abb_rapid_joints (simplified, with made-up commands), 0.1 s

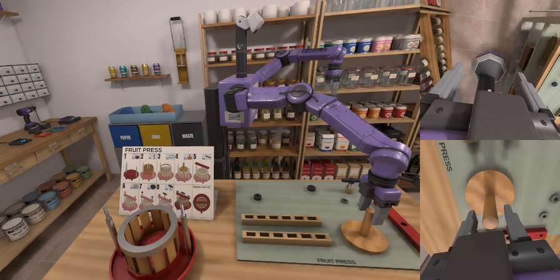R joints 100 11 -48 49 73 -78 136, 578 -540 118, 0 0 -100, -32 95 0, 50. L joints 130 38 60 85 -24 -110 87, 544 215 368, 0 0 -100, 22 -98 0, 94. Torso joints 837. Base. Camera 291 -1161 625, -34 85 -40, 94 34 -7
T_ROB_R: MoveAbsJ [100.5,11.0,-47.9,49.3,72.7,-78.2,135.5], v10, fine, tool0;
T_ROB_R: g_MoveTo 50.3;
T_ROB_L: MoveAbsJ [130.3,37.7,59.8,84.6,-23.7,-109.9,86.5], v10, fine, tool0;
T_ROB_L: g_MoveTo 94.0;
Set_torso [836.9];
Set_base [0.0,0.0,0.0];

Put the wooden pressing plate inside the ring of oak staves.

T_ROB_R: MoveAbsJ [100.4,11.0,-47.9,49.2,72.7,-78.3,135.6], v10, fine, tool0;
T_ROB_R: g_MoveTo 10.3;
